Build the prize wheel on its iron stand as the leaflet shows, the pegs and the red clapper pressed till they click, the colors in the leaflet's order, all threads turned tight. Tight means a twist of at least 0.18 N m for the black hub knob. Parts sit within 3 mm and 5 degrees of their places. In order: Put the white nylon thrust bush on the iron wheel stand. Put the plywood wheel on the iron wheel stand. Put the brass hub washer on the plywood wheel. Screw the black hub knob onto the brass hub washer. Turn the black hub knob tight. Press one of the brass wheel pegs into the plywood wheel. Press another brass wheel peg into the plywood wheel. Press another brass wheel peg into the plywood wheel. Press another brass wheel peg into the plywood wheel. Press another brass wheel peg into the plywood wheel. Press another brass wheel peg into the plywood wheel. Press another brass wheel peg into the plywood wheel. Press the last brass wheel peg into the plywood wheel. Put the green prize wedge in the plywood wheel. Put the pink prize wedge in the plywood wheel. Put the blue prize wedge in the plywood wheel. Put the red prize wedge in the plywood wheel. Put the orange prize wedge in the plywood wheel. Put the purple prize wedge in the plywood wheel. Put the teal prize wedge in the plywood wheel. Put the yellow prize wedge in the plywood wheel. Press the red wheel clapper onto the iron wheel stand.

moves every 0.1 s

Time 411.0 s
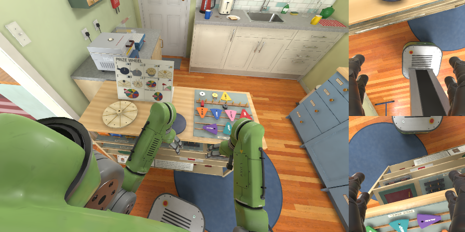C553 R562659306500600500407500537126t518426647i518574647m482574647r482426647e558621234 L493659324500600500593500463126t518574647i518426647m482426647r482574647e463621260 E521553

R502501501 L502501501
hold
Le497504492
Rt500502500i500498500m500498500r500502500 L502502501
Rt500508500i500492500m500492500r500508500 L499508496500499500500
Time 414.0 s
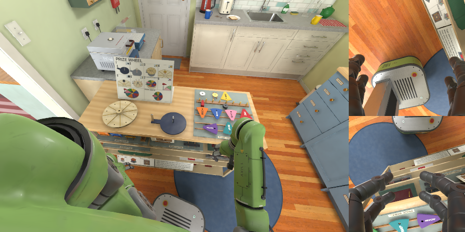C553 R562658306500600500407500537040t518472646i518528646m482528646r482472646e558621234 L420736305501600500563499577126t518574647i518426647m482426647r482574647e475647256 E521553

L501500500500500501500
hold
hold
hold
R502503502 L502501502
R503504503 L503502503
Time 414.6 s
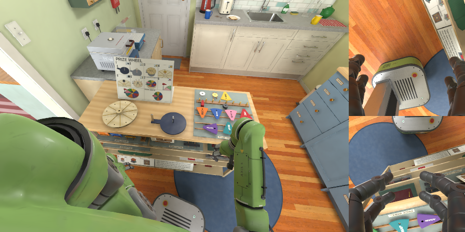C553 R562659306500600500407500537040t518472646i518528646m482528646r482472646e558621234 L420736305500600501563499577126t518574647i518426647m482426647r482574647e476647256 E521553

hold
hold
hold
B500500501
B502499506
B504498515
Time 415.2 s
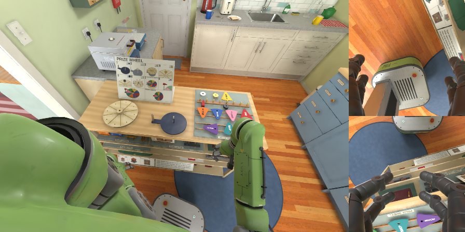C553 R562659306500600501407500537040t518472646i518528646m482528646r482472646e559621235 L421736305500600501563499577126t518574647i518426647m482426647r482574647e475647256 E521553

B507498525
B510497536
B513496545
B516495554
B518495562
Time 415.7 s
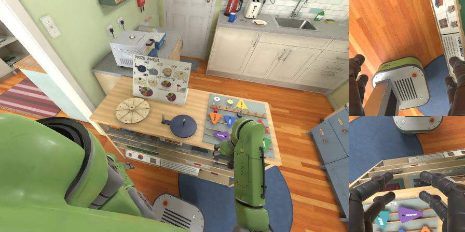C553 R562659306500600500407500537040t518472646i518528646m482528646r482472646e559621235 L421736305500600501563499577126t518574647i518426647m482426647r482574647e475647256 E521553

B519494568
B521494574
B522494578
B523493582
B524493584
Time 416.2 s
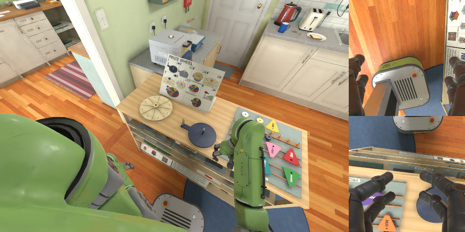C553 R562659306500600500407500537040t518472646i518528646m482528646r482472646e558621235 L420736305500600501563499577126t518574647i518426647m482426647r482574647e475647256 E521553

B524493584
B524494583
R501502501 B523493581
B522494577
B520494572
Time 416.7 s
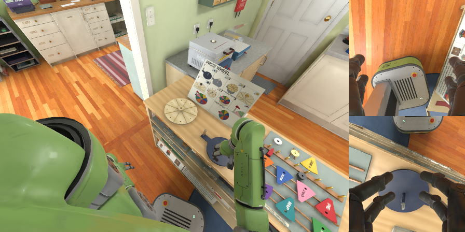C553 R562659304500600500407500537040t518472646i518528646m482528646r482472646e558621229 L421736303500600500563500577126t518574647i518426647m482426647r482574647e476647252 E521553

B520493568
B517493559
B514495550
B511496541
B508497532
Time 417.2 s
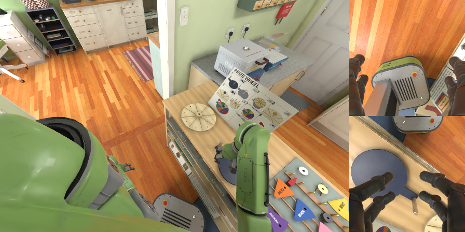C553 R564659301500600501407499537040t518472646i518528646m482528646r482472646e559621226 L422735300500600501563499577126t518574647i518426647m482426647r482574647e480646249 E521553

B506499522
B504500511
hold
hold
hold
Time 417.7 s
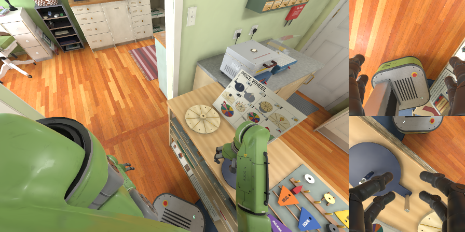C554 R565659301500600500407500537040t518472646i518528646m482528646r482472646e561621225 L423736300500600500563500577126t518574647i518426647m482426647r482574647e480646247 E521553

hold
hold
hold
R501501499 L501500500
E490500
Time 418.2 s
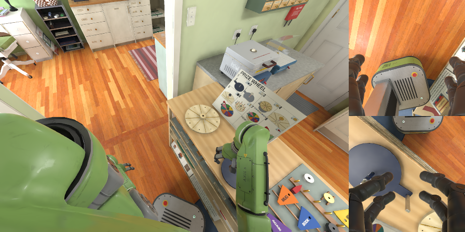C554 R564659301500600500407500537040t518472646i518528646m482528646r482472646e561621225 L423736300500600500563500577126t518574647i518426647m482426647r482574647e480646248 E521553

E465499
E431498
R502502499 E399496
E381496
E380496
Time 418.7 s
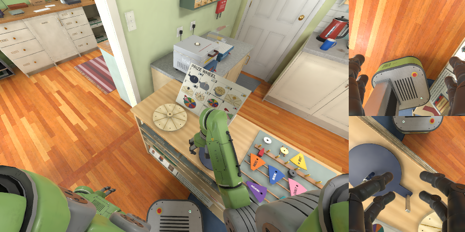C552 R537659318500600500400500502040t518472646i518528646m482528646r482472646e559621246 L405736268500600500533500595126t518574647i518426647m482426647r482574647e476646240 E501553

E398497
E432498
hold
hold
hold
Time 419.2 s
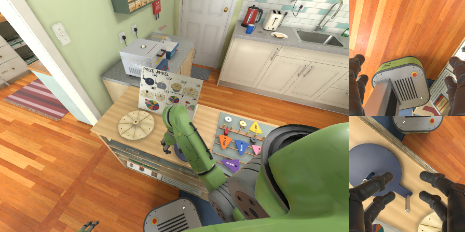C551 R504659325500600500406500466040t518472646i518528646m482528646r482472646e551622266 L398736231500600500497500600126t518574647i518426647m482426647r482574647e476647230 E480552

hold
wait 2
R510502508
R519502517
R526503529
R529503539500499500500e489499523
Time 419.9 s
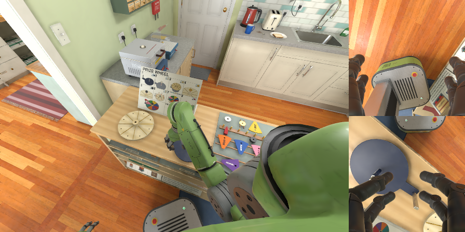C551 R509660330500600500406500466040t518472646i518528646m482528646r482472646e550621268 L398736231500600500496500600126t518574647i518426647m482426647r482574647e476647230 E480552

R532503544500498500500
R535503545
R540503541501499500500
R545503534501498499500
R550503525
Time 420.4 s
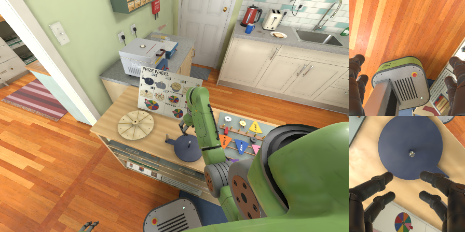C551 R526660351499600500407499464040t518472646i518528646m482528646r482472646e549620281 L398736231500600500496500600126t518574647i518426647m482426647r482574647e476647230 E480552

R553503519501499499500
R554504516501499499500
R554504517500498499500
R553504522
R550504528500498499500e507490519
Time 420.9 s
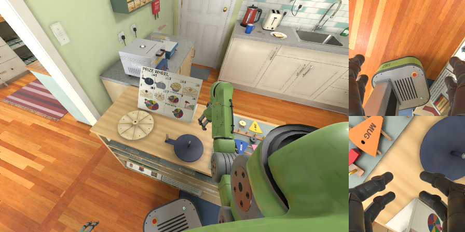C551 R556661362499600500408499461040t518472646i518528646m482528646r482472646e555619290 L398736231500600501496499600126t518574647i518426647m482426647r482574647e476647230 E480552

R548504532e508488522
R547504533501499499500
R546505533501499499500
R546505534501498499500
R546506534
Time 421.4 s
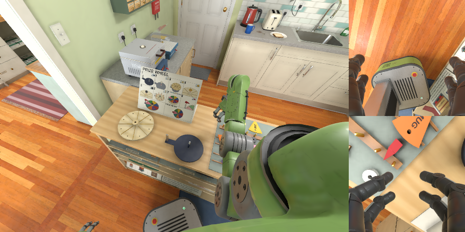C551 R580663378499600499409499459040t518472646i518528646m482528646r482472646e565614307 L398736231500600500496500600126t518574647i518426647m482426647r482574647e475647230 E480552

R546508534
R543516532
R537524528
R524528520
R512524512502499499500
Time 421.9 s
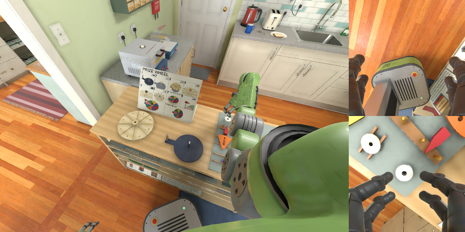C552 R599671391499600499409499459040t518472646i518528646m482528646r482472646e576609322 L398736230500600500496500600126t518574647i518426647m482426647r482574647e475647229 E480552

R505516505
R502508503
hold
hold
R502511503
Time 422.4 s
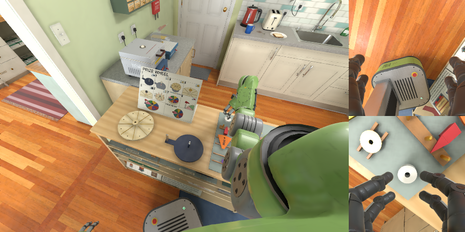C551 R600674392500600501409500458040t518472646i518528646m482528646r482472646e576610323 L398736231500600500496500600126t518574647i518426647m482426647r482574647e475647230 E480552

R501519503
R501525503
R501527503
R502523503
R502517503
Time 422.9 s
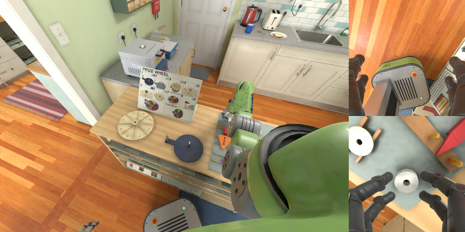C552 R599684392500600500409500458040t518472646i518528646m482528646r482472646e576614323 L398736230500600500496500600126t518574647i518426647m482426647r482574647e475647229 E480552

R502514503
R502512503
R502508504
R503505504
hold
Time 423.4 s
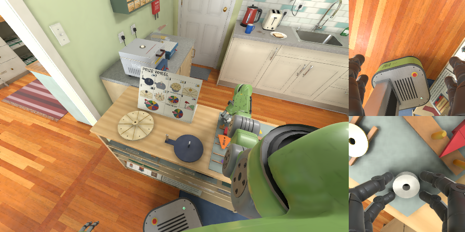C552 R599688392500600501409500458040t518472646i518528646m482528646r482472646e576614323 L398736230500600500496500600126t518574647i518426647m482426647r482574647e475647230 E480552

Rt500502500i500497500m500497500r500503500
Rt500507500i500492500m500492500r500508500
Rt500511500i500488500m500488500r500512500
Rt500511500i500489500m500489500r500511500
Rt500501500i500497499m500497499r500503499
Rt500506497i500489495m500488495r500511495
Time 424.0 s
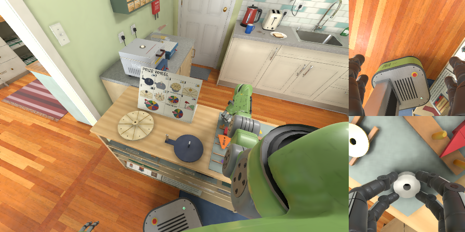C551 R599688392500600501409500458026t518479647i518521648m482521648r482479648e576614323 L398736231500600500496500600126t518574647i518426647m482426647r482574647e475647230 E480552

Rt500512494i500479490m500479490r500520490
Rt500516494i500477490m500477490r500524490
Rt500515494i500479491
hold
hold
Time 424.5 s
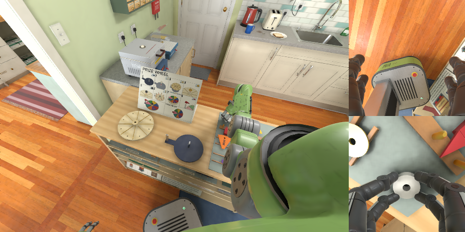C552 R599688392500600501409500458023t519480646i518519645m482519646r482480646e576614323 L398736230500600500496500600126t518574647i518426647m482426647r482574647e475647229 E480552

hold
hold
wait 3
R503502501
hold
hold
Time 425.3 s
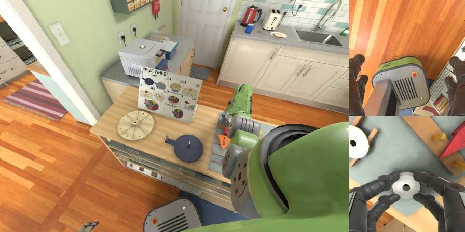C552 R599688391500600501409500458019t520482645i518518645m482517645r482481646e576615323 L398736230500600500496500600126t518574647i518426647m482426647r482574647e475647229 E480552

hold
R503495503
R503485503
R502474503
R502467502
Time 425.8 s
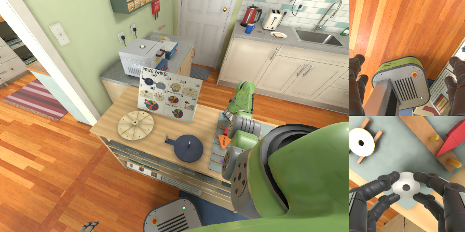C552 R599681391500600501409501458019t520482645i518518645m482517645r482481646e576613322 L398736230500600500496500600126t518574647i518426647m482426647r482574647e475647229 E480552

R502464502
R502466502
R502474502
R502482502
R503492502
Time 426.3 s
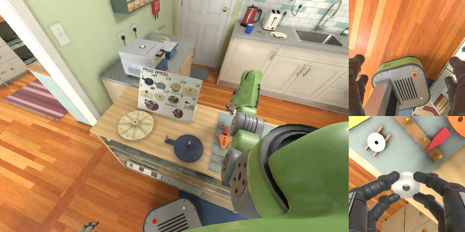C551 R599665391500600501409501458019t520482645i518518645m482517645r482481646e576608322 L398736231500600500496500600126t518574647i518426647m482426647r482574647e475647230 E480552

hold
hold
hold
B501503501
B504509504
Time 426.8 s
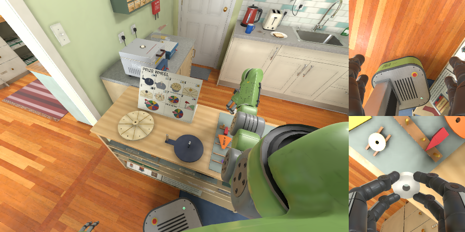C552 R599664391500600501409500458019t520482645i518518645m482517645r482481646e576608322 L397736230500600500496500600126t518574647i518426647m482426647r482574647e475647230 E480552

B507514506
B506511504
R499501503
B500502501
B500502501
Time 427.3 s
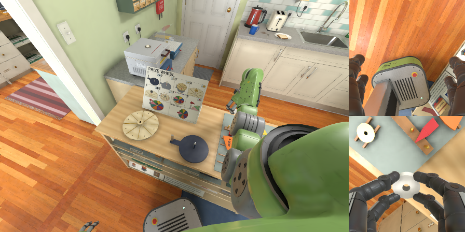C552 R601663391500600501409501458019t520482645i518518645m482517645r482481646e578607321 L399736230500600500496500600126t518574647i518426647m482426647r482574647e477647229 E480552

B501502501
B502503501
B503505502
B503506503
B503507503
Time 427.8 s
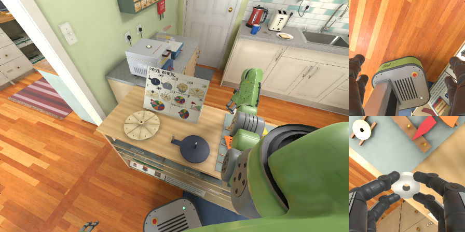C552 R599663391500600501409501458019t520482645i518518645m482517645r482481646e577607321 L398737230500600500496500600126t518574647i518426647m482426647r482574647e476647229 E480552

B503507503
B504508503
B504508503
B504509503
B504509504
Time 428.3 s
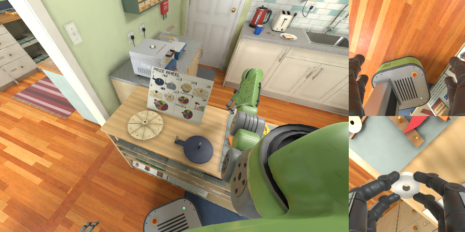C552 R599664391500600501409500458019t520482645i518518645m482517645r482481646e576608322 L398736230500600500496500600126t518574647i518426647m482426647r482574647e475647230 E480552

B505510504
B505510504
B505509503
B504509503
R501498496 B504509503
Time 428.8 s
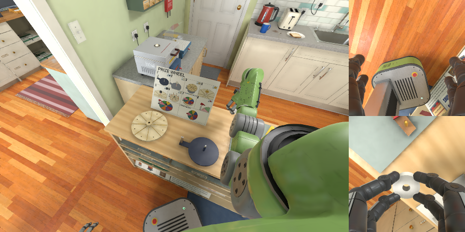C552 R598665387500600500409500458019t520482645i518518645m482517645r482481646e573607314 L396736226500600500496500600126t518574647i518426647m482426647r482574647e473646224 E480552

R499495493 B504509504
R498494492 B505510505
R498497495 B505510505
B504510504
R501502501499500501500 B504509504
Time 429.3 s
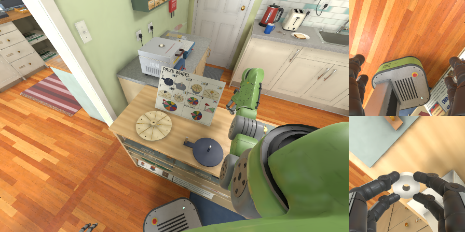C552 R597663386500600501409501458019t520482645i518518645m482517645r482481646e572608313 L396736226500600500496500600126t518574647i518426647m482426647r482574647e471646225 E480552

B504508503
B504507503
B503505503
B503504504
B502503503
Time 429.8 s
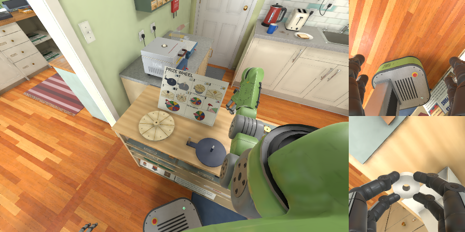C552 R596663387499600500409500458019t520482645i518518645m482517645r482481646e570608314 L394736226500600500496500600126t518574647i518426647m482426647r482574647e469646226 E480552

B502502503
B502501502
hold
hold
B500500501
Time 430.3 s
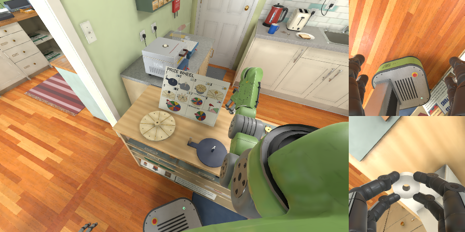C552 R595663387500600500409500458019t520482645i518518645m482517645r482481646e569607314 L394736226500600500496500600126t518574647i518426647m482426647r482574647e468647226 E480552

hold
B500501501
hold
B501501501
B501502501
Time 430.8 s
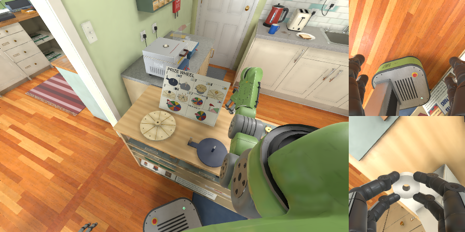C552 R595663387500600500409500458019t520482645i518518645m482517645r482481646e569607315 L393736227500600500496500600126t518574647i518426647m482426647r482574647e467647226 E480552

B502502501
B501502501
B501502501
B501503501
B502503501
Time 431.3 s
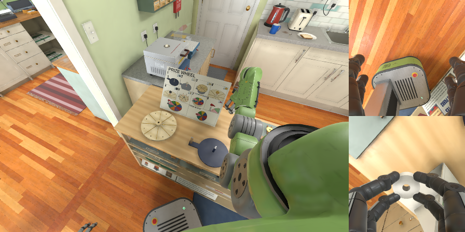C552 R594663388499600500409500458019t520482645i518518645m482517645r482481646e568607315 L392736227500600500496500600126t518574647i518426647m482426647r482574647e466647226 E480552

B502504502
B502504502
B502504502
B502504501
B502505501
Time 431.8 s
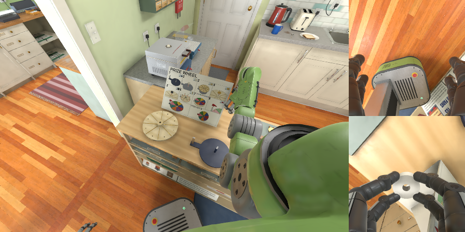C552 R593663388499600500409499458019t520482645i518518645m482517645r482481646e566607316 L391736227500600500496500600126t518574647i518426647m482426647r482574647e464647227 E480552

B502506501
B502506501
B502506501
B502506501
B503506501
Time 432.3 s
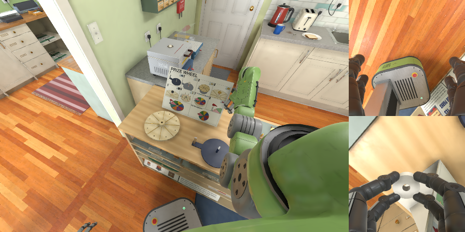C552 R592663389499600500409499458019t520482645i518518645m482517645r482481646e565607317 L390736228500600500496500600126t518574647i518426647m482426647r482574647e463647227 E480552

R499499499 B503506502
B502506502
B502506502
B502506502
B503505502
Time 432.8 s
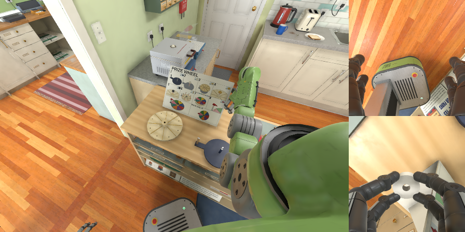C552 R592663389499600500409499458019t520482645i518518645m482517645r482481646e565607317 L390736228500600500496500600126t518574647i518426647m482426647r482574647e463647227 E480552

B502505502
B502505502
Rm500482493 B502505502
B503504502
B503504502
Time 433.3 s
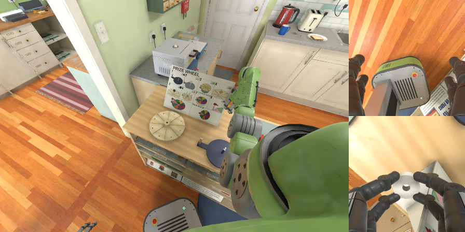C552 R592663389499600500409499458019t520482645i518518645m482517645r482481646e565607317 L390736228500600500496500600126t518574647i518426647m482426647r482574647e463647227 E480552

B502504502
B502505501
B502504501
B502504501
B501503502
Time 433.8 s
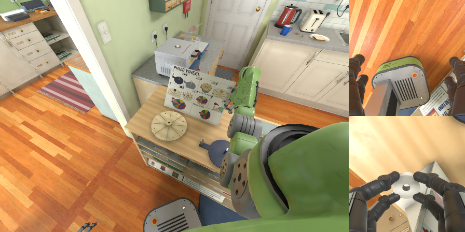C552 R592663389499600500409499458019t520482645i518518645m482517645r482481646e565607317 L390736228500600500496500600126t518574647i518426647m482426647r482574647e463647227 E480552

B501503502
B501503501
B502503501
hold
B501502501
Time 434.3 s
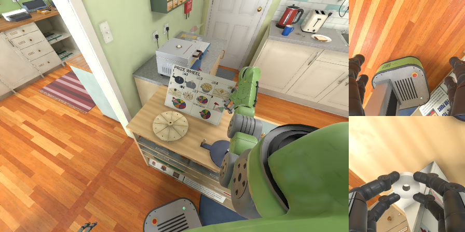C552 R592663389499600500409499458019t520482645i518518645m482517645r482481646e565607317 L390736228500600500496500600126t518574647i518426647m482426647r482574647e463647227 E480552

hold
B501502501
hold
hold
hold
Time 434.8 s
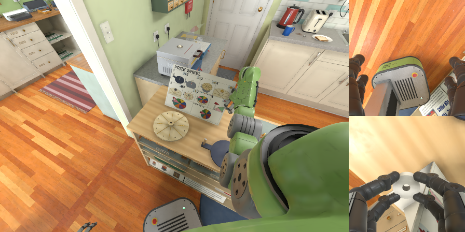C552 R592663389499600500409499458019t520482645i518518645m482517645r482481646e565607317 L390736228500600500496500600126t518574647i518426647m482426647r482574647e463647227 E480552

hold
B501502500
B501503501
B502504502
B502504502
B503506502
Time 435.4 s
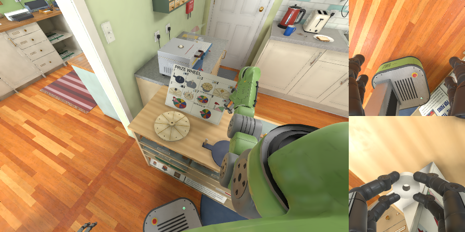C552 R592663389499600500409499458019t520482645i518518645m482517645r482481646e565607317 L390736228500600500496500600126t518574647i518426647m482426647r482574647e462647227 E480552

B503507502
B504507503
B504508503
B504509504
B504509504
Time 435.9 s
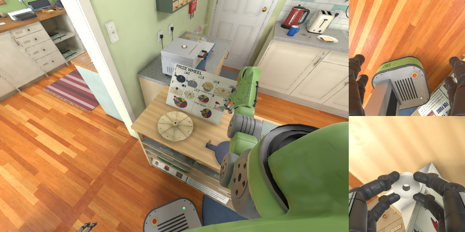C552 R592663389499600500409499458019t520482645i518518645m482517645r482481646e565607317 L390736228500600500496500600126t518574647i518426647m482426647r482574647e462647227 E480552

B504509504
B505510504
B505510504
B505510504
B504510504
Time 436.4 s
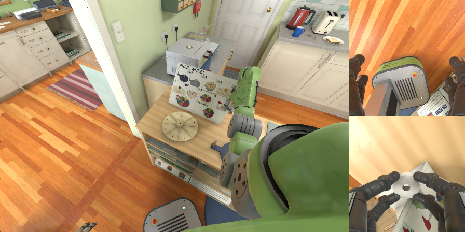C552 R592663389499600500409499458019t520482645i518518645m482517645r482481646e565607317 L390736228500600500496500600126t518574647i518426647m482426647r482574647e463647227 E480552

B504510504
B504509504
B504508503
B504508503
B504507503
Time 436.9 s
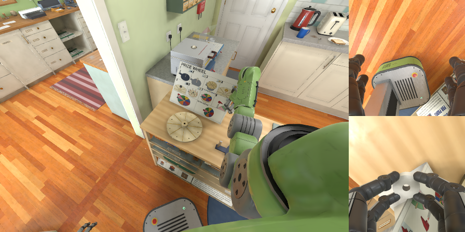C552 R592663389499600500409499458019t520482645i518518645m482517645r482481646e565607317 L390736228500600500496500600126t518574647i518426647m482426647r482574647e463647227 E480552

B503506503
B502505502
B502505502
B502503501
hold
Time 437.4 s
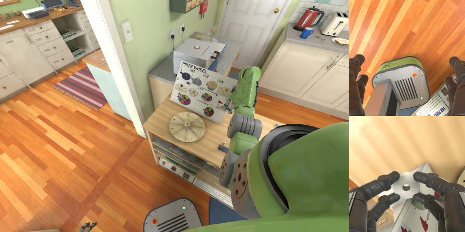C552 R592663389499600500409499458019t520482645i518518645m482517645r482481646e565607317 L390736228500600500496500600126t518574647i518426647m482426647r482574647e462647227 E480552

hold
B500501500
B501502501
hold
B501502501
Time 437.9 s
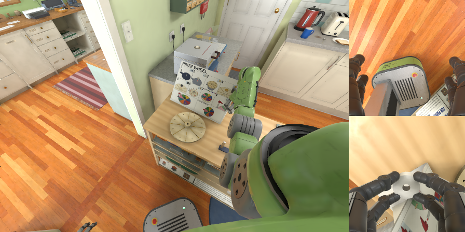C552 R592663389499600500409499458019t520482645i518518645m482517645r482481646e565607317 L390736228500600500496500600126t518574647i518426647m482426647r482574647e462647227 E480552

B501503501
B502504502
B502504502
B502505502
B502505501
